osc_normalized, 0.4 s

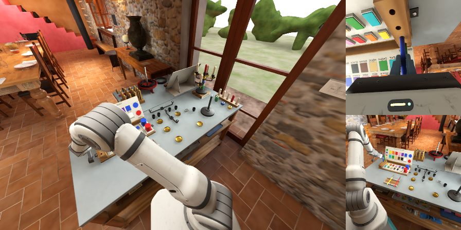R 498 572 120, 66 27 -70, -37 93 0, 12. Base. Camera 6 138 745, 72 -11 -68, -15 -99 0

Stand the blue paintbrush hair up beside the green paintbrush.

[0.000, 0.001, -0.103, 0.000, 0.000, 0.000, 1.00, 0.000, 0.000, 0.000]
